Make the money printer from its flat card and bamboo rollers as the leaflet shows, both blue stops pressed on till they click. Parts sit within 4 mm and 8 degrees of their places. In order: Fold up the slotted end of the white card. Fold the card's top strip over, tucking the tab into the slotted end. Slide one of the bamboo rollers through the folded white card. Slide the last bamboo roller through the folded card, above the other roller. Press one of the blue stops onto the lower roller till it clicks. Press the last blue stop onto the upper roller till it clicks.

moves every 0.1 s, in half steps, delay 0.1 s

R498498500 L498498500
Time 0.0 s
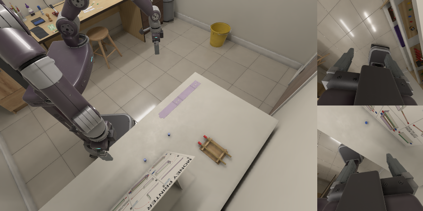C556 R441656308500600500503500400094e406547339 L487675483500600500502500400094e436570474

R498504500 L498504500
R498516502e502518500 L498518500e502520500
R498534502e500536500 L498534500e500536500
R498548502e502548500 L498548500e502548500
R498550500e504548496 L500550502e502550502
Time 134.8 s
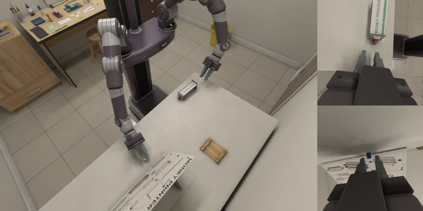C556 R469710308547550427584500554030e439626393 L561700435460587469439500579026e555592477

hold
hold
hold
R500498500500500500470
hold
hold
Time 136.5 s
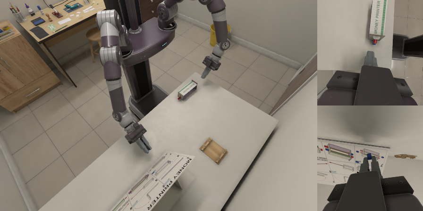C556 R475700317558552437555533577012e439617397 L560699435461587469438500579000e555591478

R528494553470444535500 L496494504500498500500
R528494553467444534500
R528494553467442532500 L498494502
R528492553467442532500 L498494502
R528492553465442530500 L496492502498498500500
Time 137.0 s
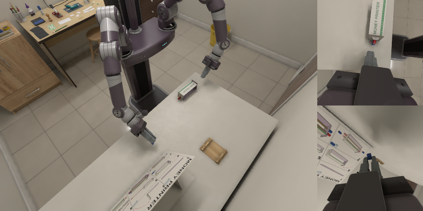C556 R482699330569556454500564577012e439613401 L560698436461587469437500578000e554590478

R528494553465442528500 L496494504
R528494553465442526500 L496494504500498500500
R528494553464442524500 L496494504500498500500
R528494553464440522500 L496492502
R526494554464440522500 L496492502500498500500
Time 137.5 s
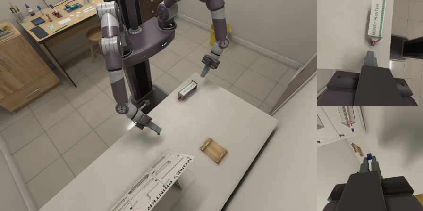C556 R489698344574561472452578540012e440610405 L559697436461586468436500577000e553589479

R524494554464440520500 L496492504500498500500
R526492554464440518500e515484504 L496494504500498500500e496498502
R526492554463438516500 L496494504e494496503
R524494552465438514500 L496492502500498500500e496496500
R524494552465438512500e517484504 L496492502e496494502
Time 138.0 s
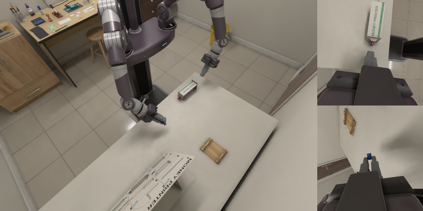C556 R496696357574567491433572482012e444607407 L558696437462587467435500576000e552587480

R522494552465440512500 L494494503
R522494552465440510500 L494494505500498500500
R522494552467438508500
R522492552469436507500 L498494504
R521494550468436505500 L496494502
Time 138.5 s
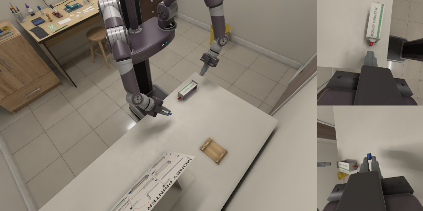C556 R502695370568573509453552428012e448603410 L557694437463587467434500575000e551586480

R521494550468436503500
R522492552468436501500 L496496502500498500500
R522492552470436501500 L498496502
R519494550472436501500 L498494502
R519494548472434499500
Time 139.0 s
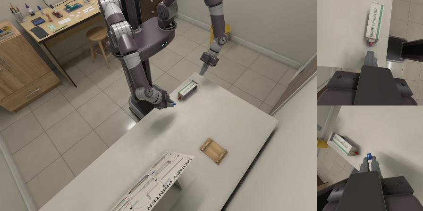C556 R507694383556580523503526404012e453601415 L557694437463587467433500574000e551585481

R519494548474434499500 L498496502
R519494548476434499500
R519492546478438498500 L496496502498498500500
R516494539482448498500
R511496529486462498500
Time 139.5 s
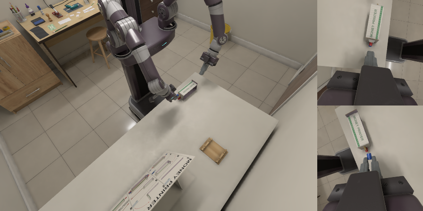C556 R512693395540585533557505418012e459600419 L556693437463586466432500574000e550584481

R504496516494480497500
hold
hold
hold
hold
hold
